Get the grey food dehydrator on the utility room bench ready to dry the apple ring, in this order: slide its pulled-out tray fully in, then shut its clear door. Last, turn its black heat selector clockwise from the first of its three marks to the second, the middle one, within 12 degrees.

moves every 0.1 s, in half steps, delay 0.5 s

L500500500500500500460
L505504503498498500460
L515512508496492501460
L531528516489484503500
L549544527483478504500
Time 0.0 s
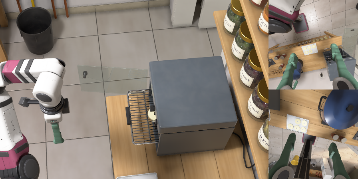C560 R534847337500600500512500401100e489807299 L444814400500600501489499599100e396788422

L562556534479474501460
L563560536479470501460
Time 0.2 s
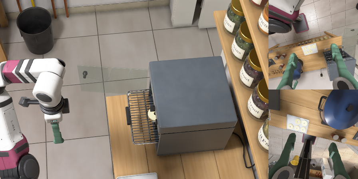C560 R534847337500600500512500401100e489807299 L444815400500600500489500599100e396788422

L561560538479468501460
L555560534480470499460
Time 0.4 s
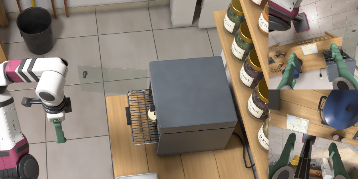C560 R533847337500600500512500401100e489807299 L446816401499600498484502599098e398789424

L551560533480470497460
L550560533478468497460
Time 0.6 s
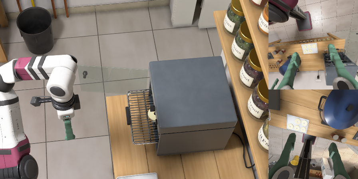C560 R533847337500600500512500401100e489807299 L452822405498599490475509596082e402792428

L545560534479468495460
L543560535479468495467e505554520
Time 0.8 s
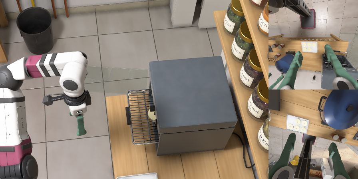C560 R534847337500600500512500401100e489807299 L459829409499598481464517592064e406797432

L543558533479468493500e498532510
L539558534481468493500e492526506
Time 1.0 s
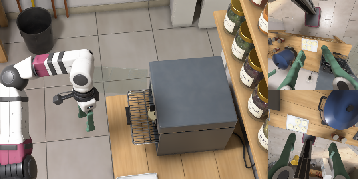C560 R534847337500600500512500401100e489807299 L466836413501596473454525585046e409802435

L533556533482468491500e492536508
L529556532482468489500e488532505
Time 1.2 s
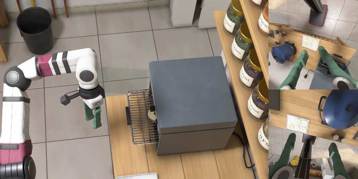C560 R534847337500600500512500401100e489806299 L470843416506593465444532576028e410807437

L527556533484468490500e484522504
L524554537484466490500
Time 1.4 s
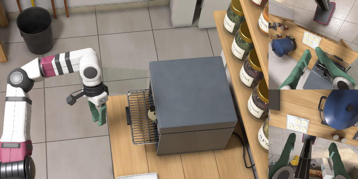C560 R534847337500600500512500401100e489806299 L475849420512590458436539566010e411814439

L522554536482466489500
L519554533484468488500
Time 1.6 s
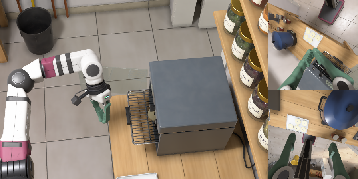C560 R534847337500600500512500401100e489806299 L479856424519586453430546555000e410817440

L515552532484466488500
L509550529484466488500
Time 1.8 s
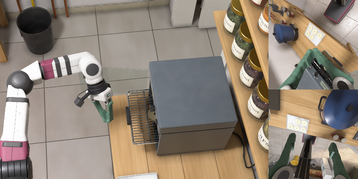C560 R534847337500600500512500401100e489806299 L482862427528582449426552542000e409821441

L507550529484468488500
L505548528486468488500
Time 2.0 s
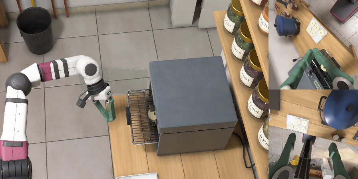C560 R534847337500600500512500401100e489806299 L484868431537577448423557529000e407825442

L505548528486466488500
L502548527486466490500
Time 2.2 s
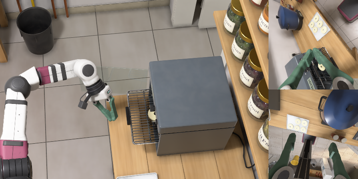C560 R534847337500600500512500401100e489806299 L486875435547572448423562515000e405831442

L500546527486466488500
L498544524486466488500
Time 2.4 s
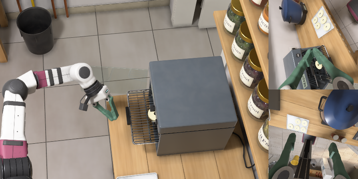C560 R534847337500600500512500401100e489806299 L487880438556566450424566501000e402836442

L496544524486466488500
L496546526486466488500
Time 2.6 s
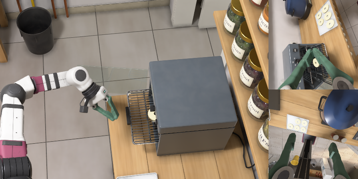C560 R534847337500600500512500401100e489806299 L488886441565560454428569488000e399842441

L496546526486466490500
L496544526488466491500
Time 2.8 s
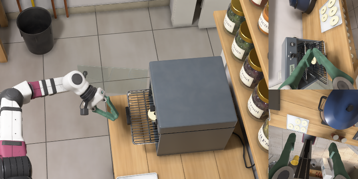C560 R534847337500600500512500401100e489806299 L488891444573555460433570475000e396848440

L494544525488464491500
L492544523488464491500
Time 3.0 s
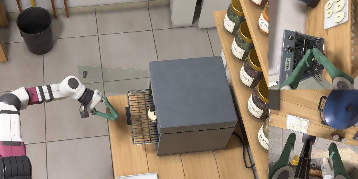C560 R534847337500600500512500401100e489806299 L488896447580549467441571462000e392854438

L492544523488466491500
L494542525487468493500
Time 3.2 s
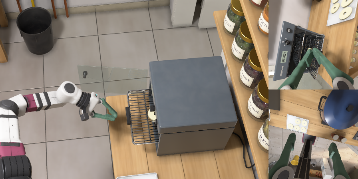C560 R534847337500600500512500401100e489806299 L487901450586544475449571451000e390860435

L495534519489474495500
L497524514492482498500
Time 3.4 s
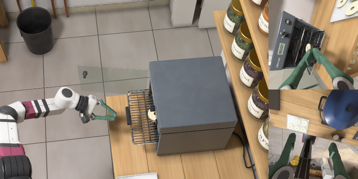C560 R534847337500600500512500401100e489806299 L487906453590540484459570442000e388866432

L498514508496490499500
L500504502498496500500
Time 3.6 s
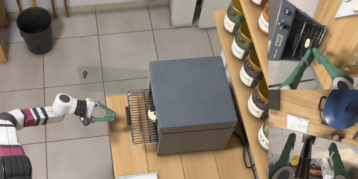C560 R534847337500600500512500401100e489806299 L486911456593536495470568433000e386872428

hold
hold
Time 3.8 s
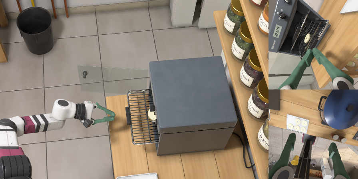C560 R533847337500600500512500401100e489806299 L485915458594533504480565427000e386877424

L502500500
L519504505500498500500
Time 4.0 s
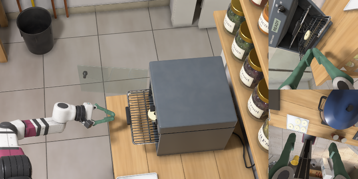C560 R534847337500600500512500401100e489806299 L485918460594533508484564424000e386879422

L537508507
L546508507500498500500
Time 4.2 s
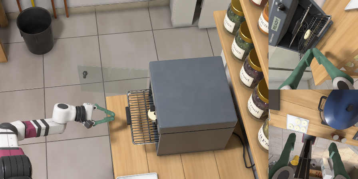C560 R534847337500600500512500401100e489806299 L485918460594532509485563424000e386880422

L546506507
L544502507
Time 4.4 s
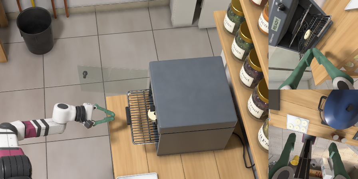C560 R534847337500600500512500401100e489806299 L485918460594533509485563424000e386880422

L544500505
L552498505
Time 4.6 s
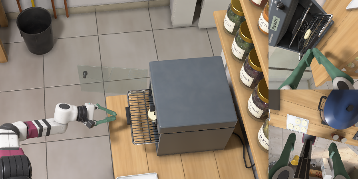C560 R533847337500600500512500401100e489806299 L488919460594532510486563424000e388881422

L563498505
L570500507
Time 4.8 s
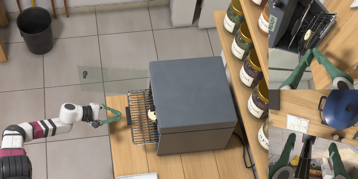C560 R534847337500600500512500401100e489806299 L493919461594532510487563424000e393884421

L570500507
L568500507
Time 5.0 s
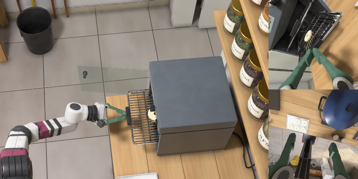C560 R534847337500600500512500401100e489806299 L498920462594532510487563424000e398885421

L563500505
L549500504
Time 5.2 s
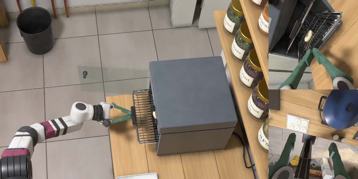C560 R533847337500600500512500401100e489806299 L504920462594532510487563424000e404886421

L533500502
L520500503
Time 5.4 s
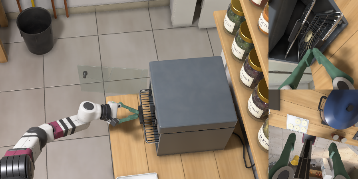C560 R533847337500600500512500401100e489806299 L512920463594532510487563424000e413887421

L512500503
L506500501
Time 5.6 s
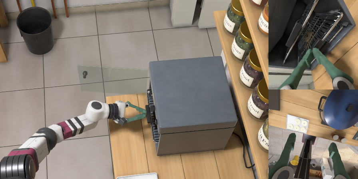C560 R534847337500600500512500401100e489806299 L520920464594532510487563424000e422887420

hold
hold
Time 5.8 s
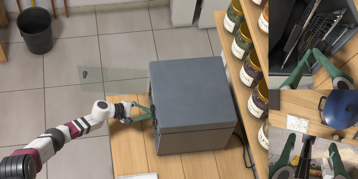C560 R534847337500600500512500401100e489806299 L525920464594532510486563424000e429886419

hold
L482494514493496502500
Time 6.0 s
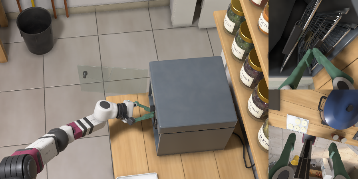C560 R534847337500600500512500401100e489806299 L527920464594532510486563424000e433885419

L461486532486492505500
L443472548480488505500
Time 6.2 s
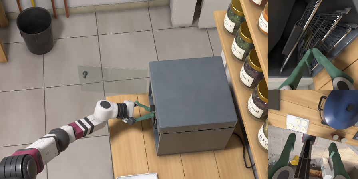C560 R533847337500600500512500401100e489806299 L527920464594532510487563424000e434885418

L434456558474486504500
L438440561472484503500
L448430559474484506500
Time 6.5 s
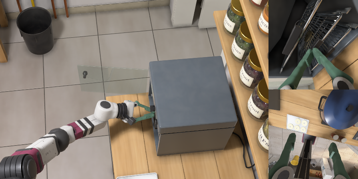C560 R533847337500600500512500401100e489806299 L527920464594532510487563424000e434885418

L457424557476482506500
L461422556476480504500
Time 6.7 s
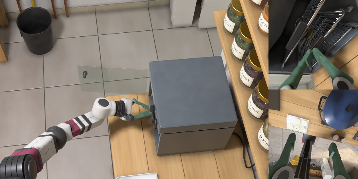C560 R534847337500600500512500401100e489806299 L523918468593535511488559420000e430884421

L459424556474478504500
L459428558476476504500
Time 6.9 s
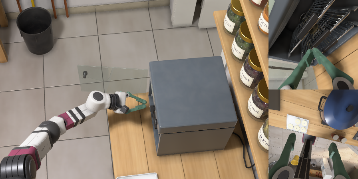C560 R534847337500600500512500401100e489806299 L516914474592538513491551414000e423881426

L456442559478474507500
L456458561478472507500
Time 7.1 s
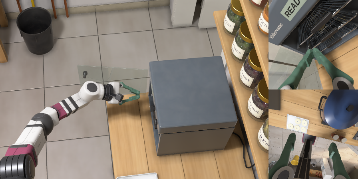C560 R533847337500600500512500401100e489806299 L510906481590541515496542409000e418874431

L456478561480470505500
L455496557482470506500
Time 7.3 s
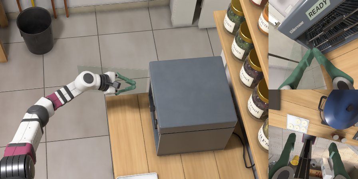C560 R534847337500600500512500401100e489806299 L505897488588545518502533406000e415867435

L455512549482470506500
L455524540482470506500
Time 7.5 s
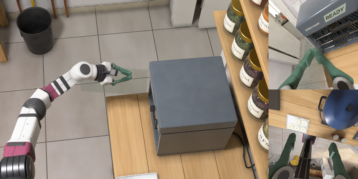C560 R534847337500600500512500401100e489806299 L501889494585549521510524404000e413860438

L460538527482474506500
L467550510480480505500
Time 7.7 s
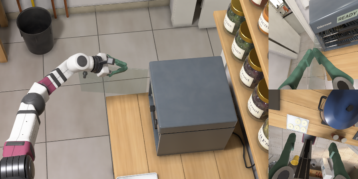C560 R533847337500600500512500401100e489806299 L496884501581553526520516403000e414855440

L474554489478486505500
L481548470474492504500
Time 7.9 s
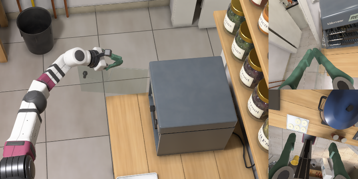C560 R534847337500600500512500401100e489806299 L491884507576557531531510405000e416853440

L490532450471500499500
L499516428468506496500
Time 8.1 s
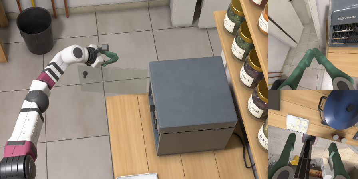C560 R534847337500600500512500401100e488806299 L486886512571561535541504409000e418852441

L510506410469508492500
L521504400470510486500
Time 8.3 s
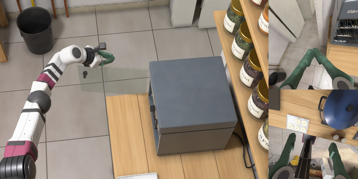C560 R534847337500600500512500401100e488806299 L482892514567565536548498412000e420853440

L531504399471510483500
L540502405472508479500
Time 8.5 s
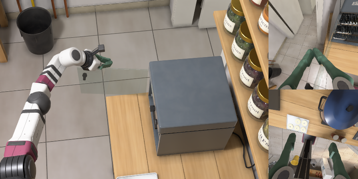C560 R534847337500600500512500401100e488806299 L480897511565569531551490415000e418855440

L548502415473504475500
L553500427474500473500
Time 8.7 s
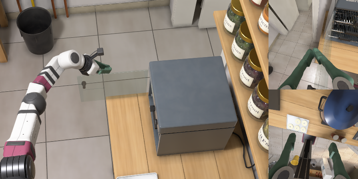C560 R534847337500600500512500401100e488806299 L480900503567571522550479416000e413855440

L557498438476496471500
L561498445479494470500
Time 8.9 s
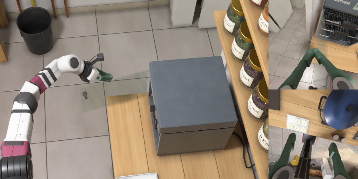C560 R533847337500600500512500401100e488806299 L482900493570570512546468417000e406855440

L566496448479494470500
L570494451480492472500
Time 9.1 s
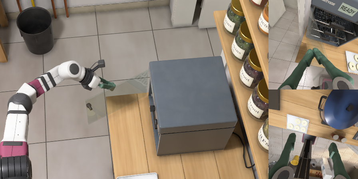C560 R533847337500600500512500401100e488806299 L486901482575566503541456420000e402856439

L571494454482490473500
L571496456484490473500
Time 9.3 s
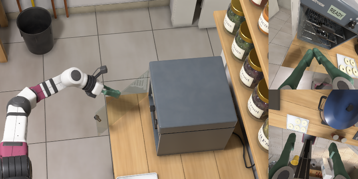C560 R534847337500600500512500401100e488806299 L491901474582558497536445425000e401860438

L565496461487492478500
L556496466490494483500
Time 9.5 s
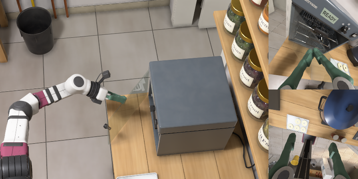C560 R534847337500600500512500401100e488806299 L498901468588548494531435431000e402866435

L544496474493496488500
L533498481496496493500
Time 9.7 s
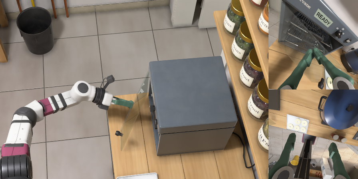C560 R533847337500600500512500401100e488806299 L506900462592538493526426438000e405872432

L523498491
L513500499
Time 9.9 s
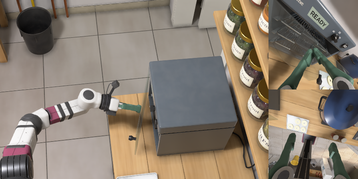C560 R534847337500600500512500401100e488806299 L514900457596528495520420444000e410879428

hold
L506500501
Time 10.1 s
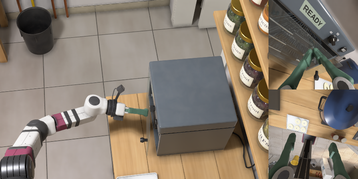C560 R534847337500600500512500401100e488806299 L520899453598521496516416448000e415883425

hold
hold
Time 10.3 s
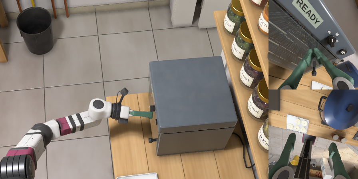C560 R534847337500600500512500401100e488806299 L524899451598518497514415450000e418885423

L486490499500502498530
L466480498499506496500
